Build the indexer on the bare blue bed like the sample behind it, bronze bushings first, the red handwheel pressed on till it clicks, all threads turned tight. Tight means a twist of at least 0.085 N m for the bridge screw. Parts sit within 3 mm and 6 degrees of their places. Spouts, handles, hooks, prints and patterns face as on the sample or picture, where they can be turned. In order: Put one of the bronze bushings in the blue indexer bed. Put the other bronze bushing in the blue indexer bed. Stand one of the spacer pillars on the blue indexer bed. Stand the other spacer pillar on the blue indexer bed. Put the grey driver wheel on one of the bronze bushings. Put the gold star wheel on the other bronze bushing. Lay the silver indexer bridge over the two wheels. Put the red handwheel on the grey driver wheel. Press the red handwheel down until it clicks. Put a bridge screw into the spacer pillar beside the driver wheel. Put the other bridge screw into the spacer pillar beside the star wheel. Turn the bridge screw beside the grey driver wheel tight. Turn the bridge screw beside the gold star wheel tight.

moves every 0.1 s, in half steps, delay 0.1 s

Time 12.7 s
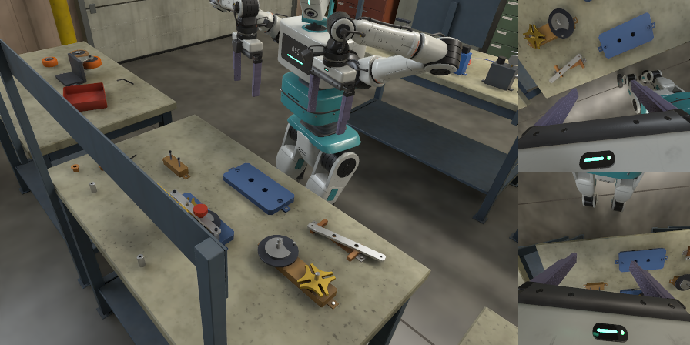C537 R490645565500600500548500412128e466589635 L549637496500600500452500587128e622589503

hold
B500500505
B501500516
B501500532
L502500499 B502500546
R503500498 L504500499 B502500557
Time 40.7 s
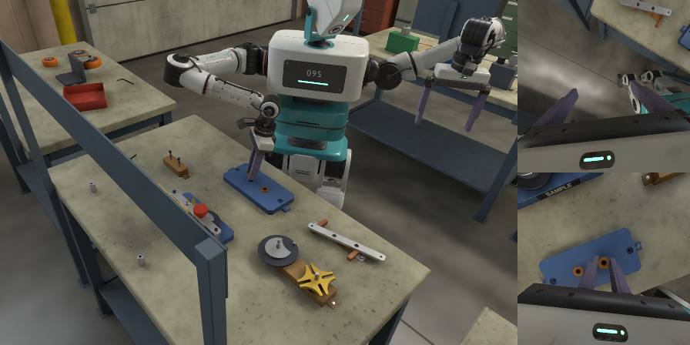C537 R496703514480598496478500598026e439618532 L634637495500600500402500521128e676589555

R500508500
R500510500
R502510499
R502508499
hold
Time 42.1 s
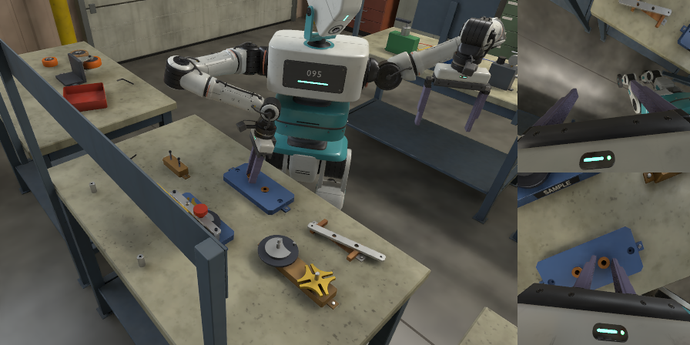C537 R496706514479598496478500598037e439619531 L634637495500600500402500521128e676589555

R500496500501500492500
R503490500503500488500
R503486500503500480500
R502484499505500476500
R500486500504500479500
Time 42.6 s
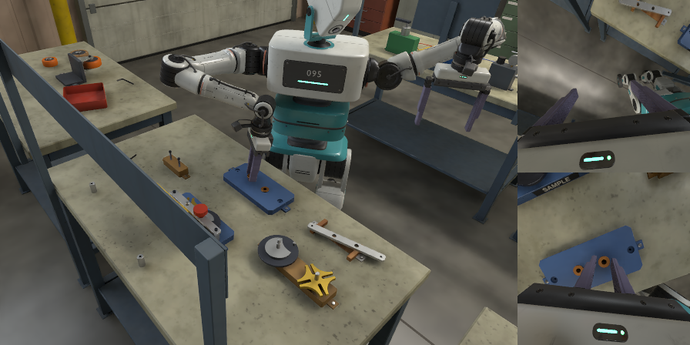C537 R497704514487599497478500598034e434619537 L634637495500600500402500521128e676589555

R500490500503500488500
R501496502501500494500
hold
R500500500
R500500500500500500478
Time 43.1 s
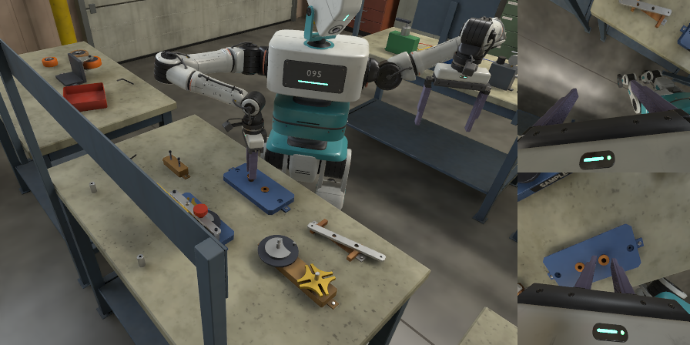C537 R497702514500600500478500598034e429620543 L634637495500600500402500521128e676589555

hold
hold
hold
hold
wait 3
R500508500
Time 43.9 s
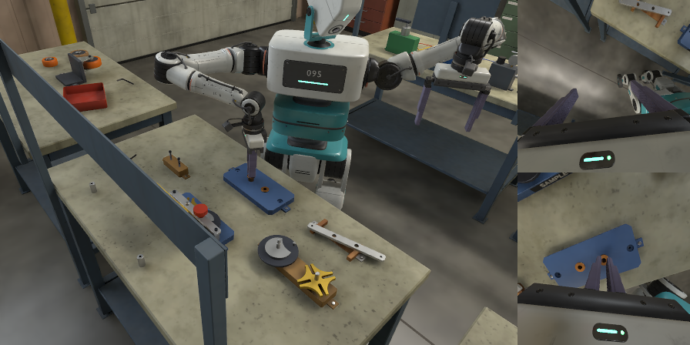C537 R497702514500600499478500598012e429620543 L634637495500600500402500521128e676589555

R500516500
R500518500
R500518500
R500524500
R500530500502500499500
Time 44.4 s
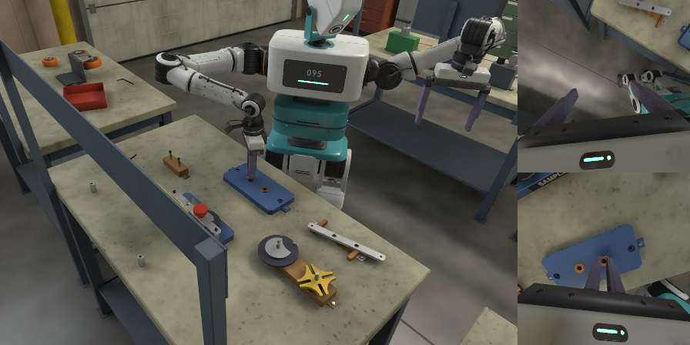C537 R497703514500600499478501598013e429621543 L634637495500600500402500521128e676589555

R499536498
R499542498e505514494
R498544501
R500542500
R500538500
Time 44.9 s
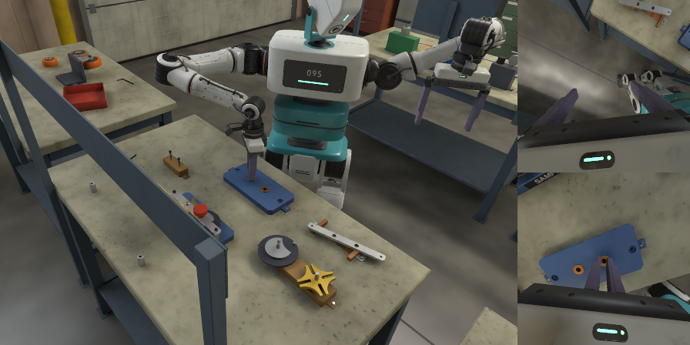C537 R497705514500600500478500598013e429622542 L634638496500600500402500521128e676589555

hold
hold
R499514498
R494496499500500500523
R478478497500504503500
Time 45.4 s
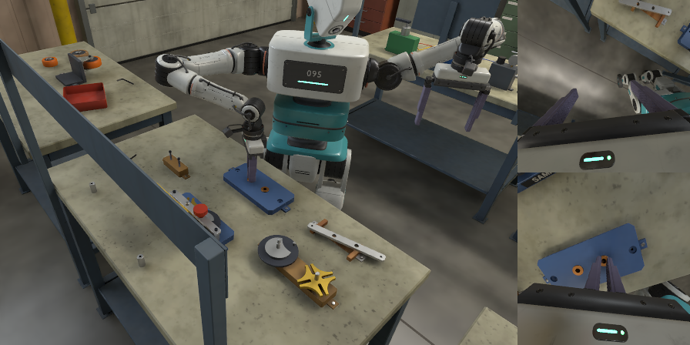C537 R497707514500600500478500598013e429622542 L634638496500600500402500521128e676589555

R458464494500508503500
R430470490498510504500
R406486488498510504500
R396494488501510504500e466500571
R398494487501512504500e470502567
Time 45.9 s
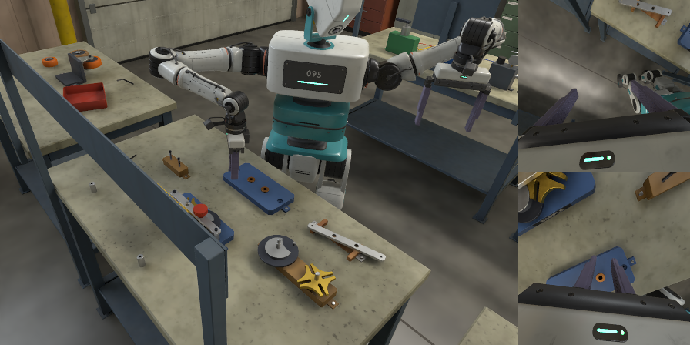C537 R479701512497600499486500599036e422621554 L634637495500600500402500521128e676589555

R398494487499512506500e477502562
R396496488499512506500
R398496487499512506500
R398494487499510506500
R398494487500510507500
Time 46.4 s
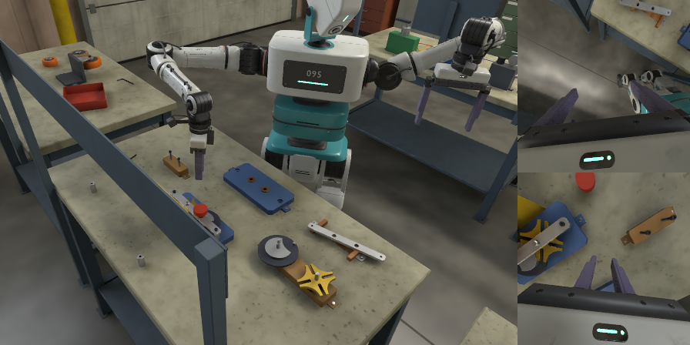C537 R450699508493600500497500600036e416622571 L634637495500600500402500521128e676589555

R398494487500512507500
R398496487499512506500
R398496487499510506500e498498511
R396494488500512507500e500496503
R396494485500512507500e500498497
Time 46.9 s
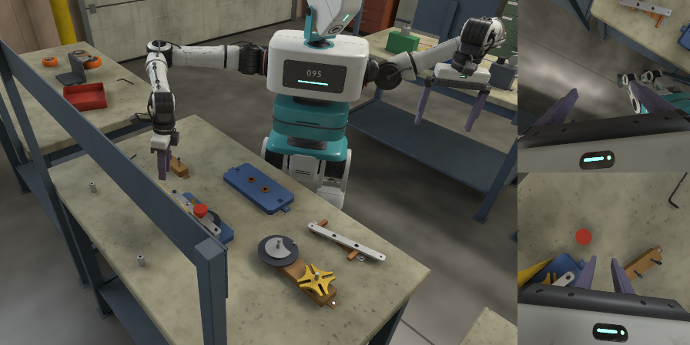C537 R421697504489599501508500600036e415623577 L634637495500600500402500521128e676589555

R398496487499510506500e502498489
R398494487499510506500e502498483
R398494487500512507500e505496476
R399494486500512507500
R399494486499510506500
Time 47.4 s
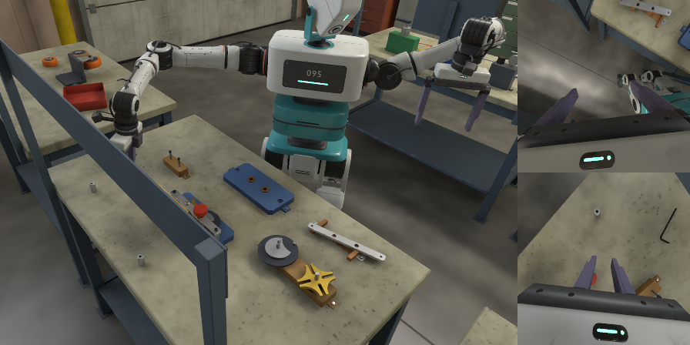C537 R393696501485599503519500598036e415622573 L634637495500600500402500521128e676589555

R398496487499510506500
R405500486500510507500
R418504487502508506500
R446512491501506504500
R475518494499506506500
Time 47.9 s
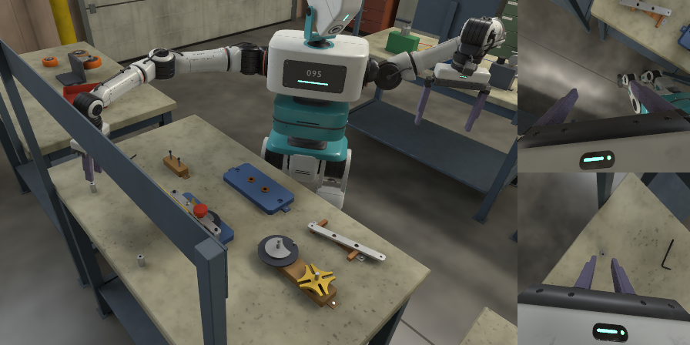C537 R367696498482598506528499596036e420624559 L634637495500600500402500521128e676589555

R491514494
hold
R499500498500500500500
R500500500
hold
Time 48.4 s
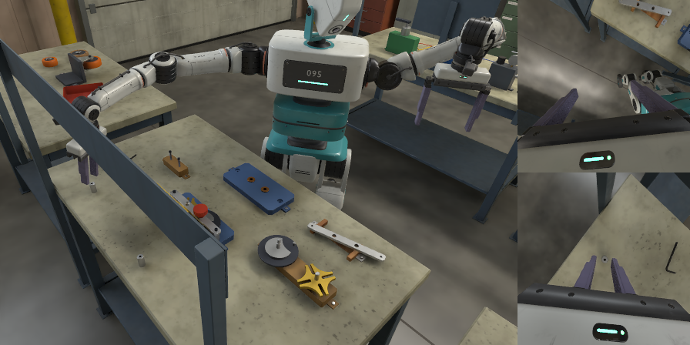C537 R365698498480598506530500595036e421625555 L634637495500600500402500521128e676589555

R500502500
R497510502
R495520506
R496526505
R498526504
R500524500
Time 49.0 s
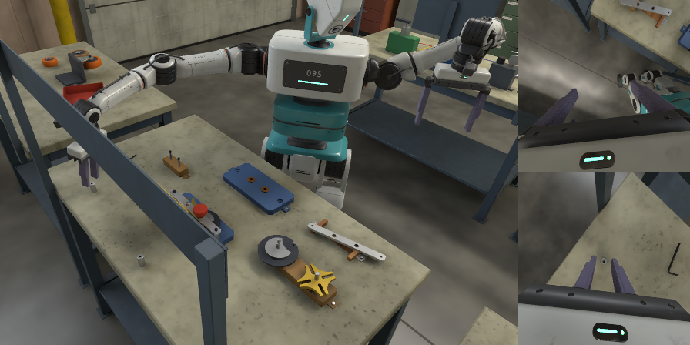C537 R365702498480598506530500595036e421627555 L634637495500600500402500521128e676589555

R500524500
R500524500
R500520500
hold
R500502500
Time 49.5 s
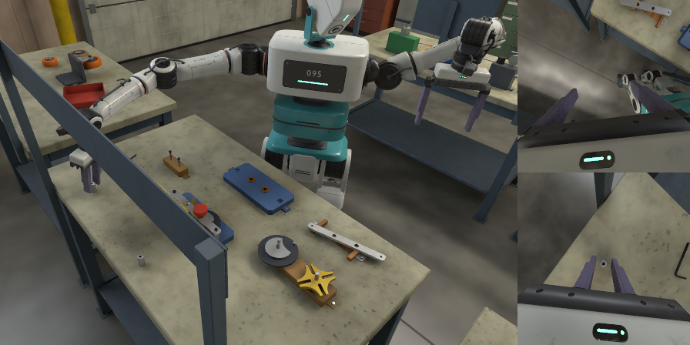C537 R365708499480598506530500596036e422630554 L634637495500600500402500521128e676589555

R500500500500500500464
R500500500
hold
hold
hold
hold
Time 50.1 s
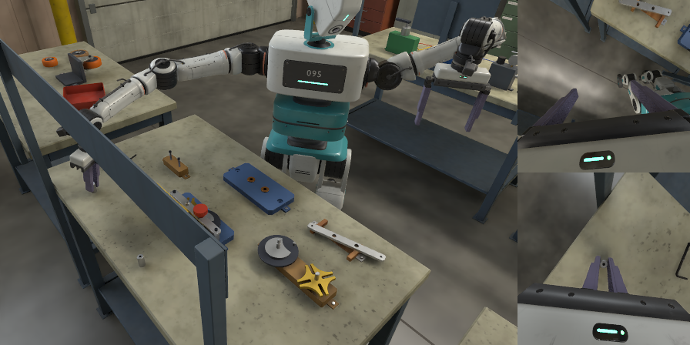C537 R365709499480598506530500595017e422630554 L634637495500600500402500521128e676589555

hold
hold
R502484499500494500500e495484506
R506468501500488500500
R524460502500480500500
R546460505500470500500
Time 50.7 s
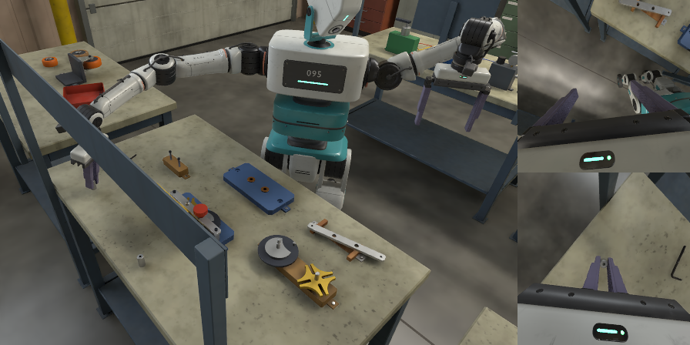C537 R366704499480598505523500597016e421628556 L634637495500600500402500521128e676589555

R572470506500468500500
R596482508500468497500
R606492508500466497500
R607498510500466497500
R609500508502466499500e496494535
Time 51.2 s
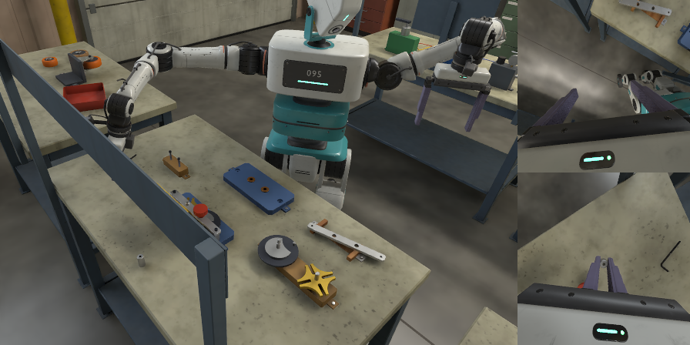C537 R386698500478598499495500600016e415624574 L634637495500600500402500521128e676589555

R608500507502466499500
R608500507500464497500
R609500508500464497500
R608500507502466499500
R608500504502466499500
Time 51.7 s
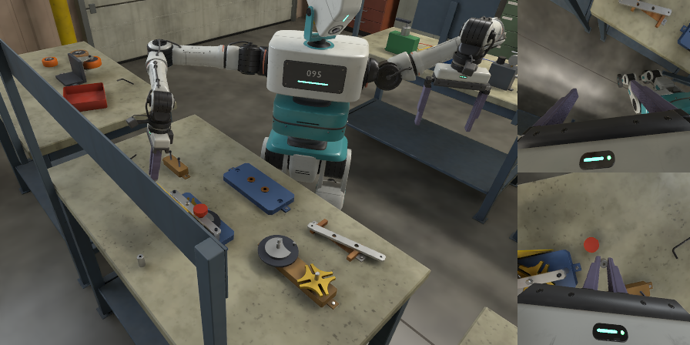C537 R419698503480598491459500591016e414624582 L634637495500600500402500521128e676589555

R610500500502466499500
R608500497500464497500
R608500494500464497500e508488457
R608500491502466499500e511482444
R608500487502466499500e515484436
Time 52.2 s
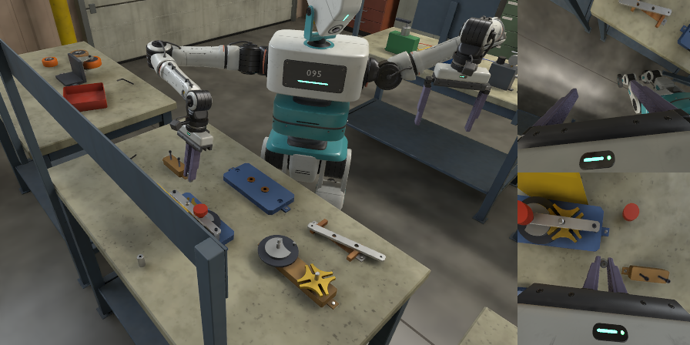C537 R449698502484598485432500573016e415623574 L634637495500600500402500521128e676589555

R606498485502464499500e520484433
R607498482500464497500e528484427
R606498481499464498500
R606500478499464498500
R605500474500466500500
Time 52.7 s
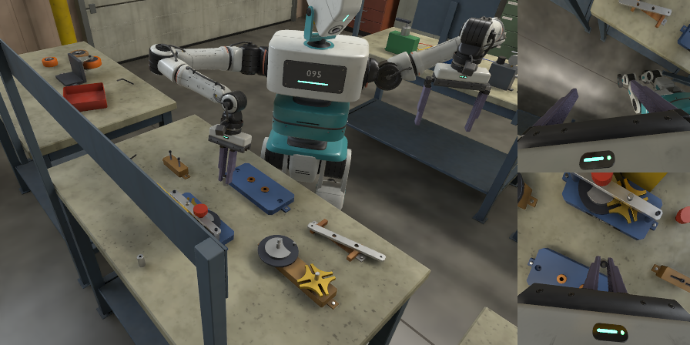C537 R478697498490598481411500545016e422618554 L634637495500600500402500521128e676589555

R604498472500466500500
R605498474499466498500e562490426
R605498474500466497500e564492432
R601500474500468497500e564498439
R590506477499470498500
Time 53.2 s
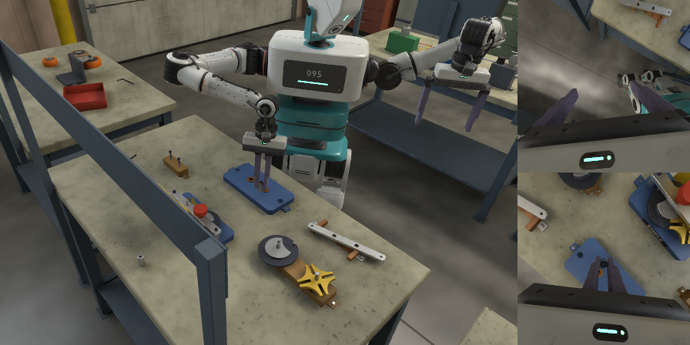C537 R508697491497598480401500514016e439616532 L634637495500600500402500521128e676589555

R574510482499472498500
R543514488499480498500
R516516495499488498500
R502510499
hold
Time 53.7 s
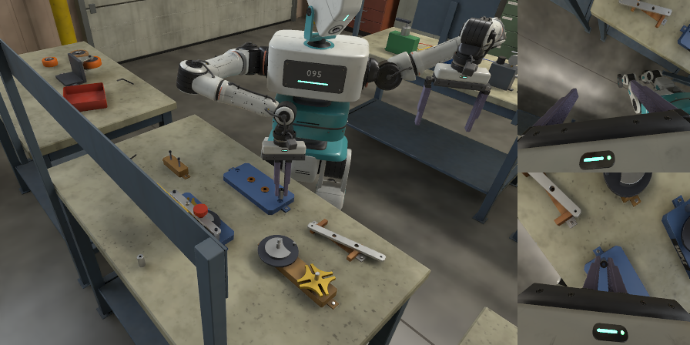C537 R521701487501598479400500495016e450618523 L634637495500600500402500521128e676589555

R500500500
hold
hold
R500504500
R500508500
R500512500
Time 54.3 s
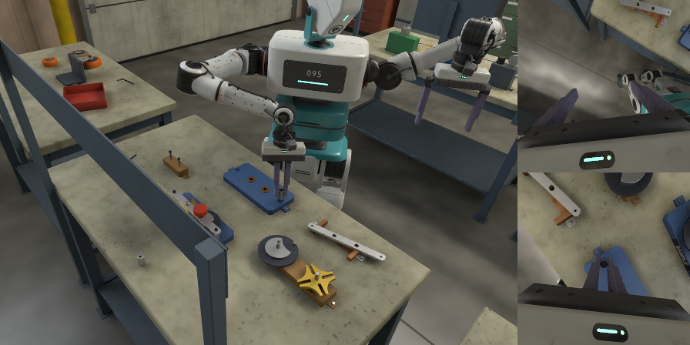C537 R521701487501598479400500495016e450619523 L634637495500600500402500521128e676589555

R500512500
R500510500
R498510501
R498510501
R500510500
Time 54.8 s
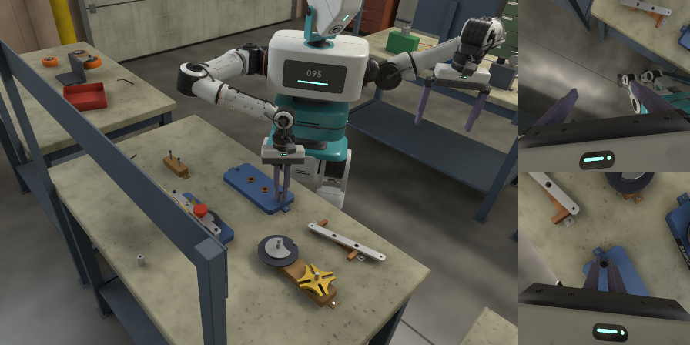C537 R521704487501598479400500495016e450621523 L634637495500600500402500521128e676589555

R500506500
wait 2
R500502500500500500510
hold
R500500500
hold
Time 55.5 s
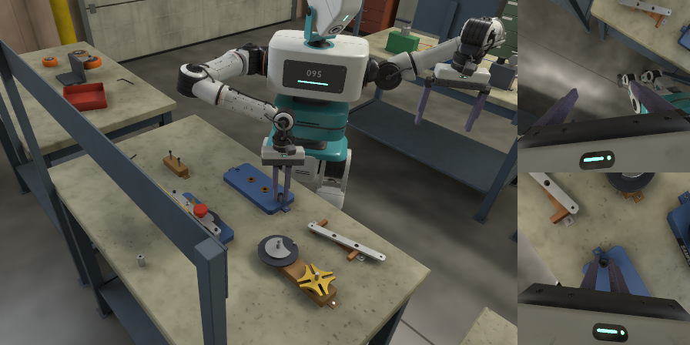C537 R521705487501598479400500496026e450621523 L634637495500600500402500521128e676589555

hold
hold
R500500500
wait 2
R500482500
R497464500500500500509
R486454495498502501500
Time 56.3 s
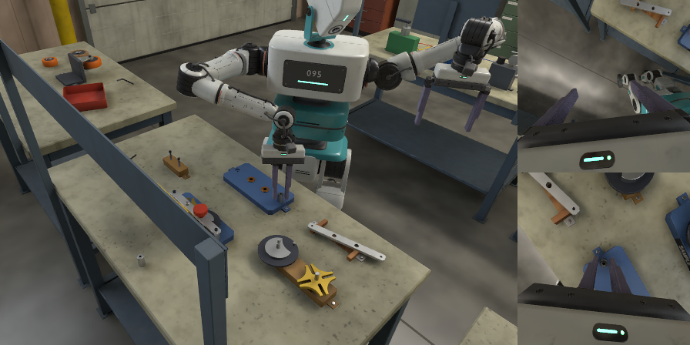C537 R521704487501598479400500495026e450621523 L634637495500600500402500521128e676589555

R472452489497506500500
R444454479497508500500e462472533
R422458469496508501500
R411462464496510501500
R408464464496510501500
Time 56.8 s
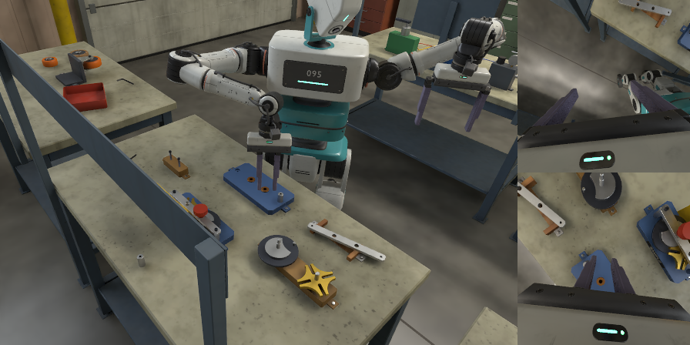C537 R507690482500597476400500501035e442614530 L634637495500600500402500521128e676589555

R410464463496510501500
R410464460494510502500
R412468456494510502500
R414468449494510502500e482492526
R416468445494510502500e489490518
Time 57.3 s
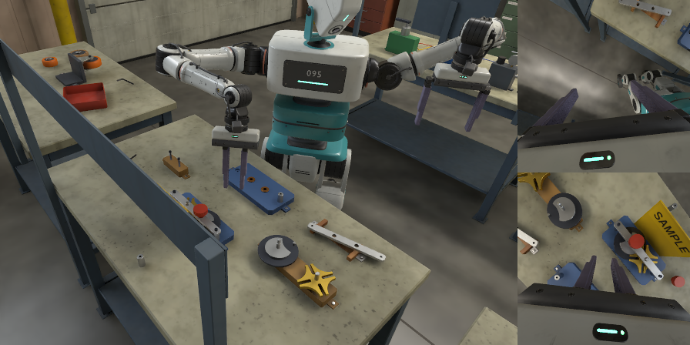C537 R484681472497596472401500510035e431613542 L634637495500600500402500521128e676589555

R418468444494510502500e494494509
R420470443496510501500
R422472439496510501500
R424474435494510502500
R424472432494510502500
